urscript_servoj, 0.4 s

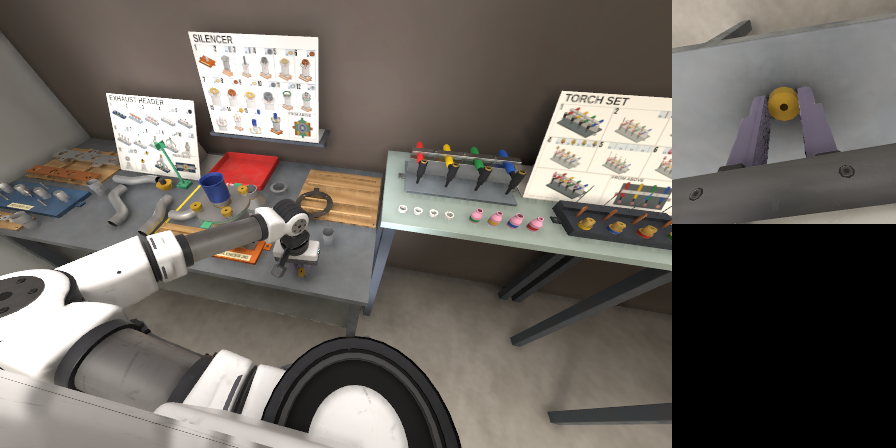R joints -92 100 105 129 91 73 -41, 560 180 21, -1 0 -100, -8 100 0, 24. Torso joints 560. Base. Head 11 49. Camera 247 16 609, 65 13 -75, 20 -98 0
servoj([-1.5984, 1.7423, 1.8248, 2.2546, 1.5905, 1.2699, -0.7155])
rq_move(199)
set_torso([0.560])
set_base([0.000, 0.000, 0.0000])
set_head([0.1994, 0.8477])

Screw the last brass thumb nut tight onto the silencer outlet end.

servoj([-1.6231, 1.7955, 1.7311, 2.2663, 1.4913, 1.3090, -0.6929])
rq_move(255)
set_base([0.000, 0.000, -0.0002])
set_head([0.1980, 0.8477])
